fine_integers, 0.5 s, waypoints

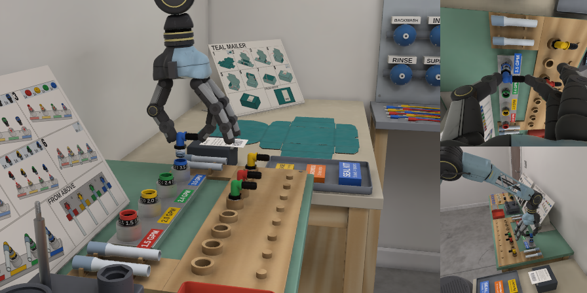R 758 -341 110, -7 3 -100, -93 36 7, 43, tips 0 -35 175, 30 95 176, 0 31 177, -30 94 176. Camera 844 692 375, -14 -95 -28, -99 15 0
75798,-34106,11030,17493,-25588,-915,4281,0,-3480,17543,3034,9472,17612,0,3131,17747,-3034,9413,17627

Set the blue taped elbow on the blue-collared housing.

75819,-34107,9792,17419,-25490,-905,2793,0,-2296,17242,3034,9431,17629,0,1470,17310,-3034,9403,17635
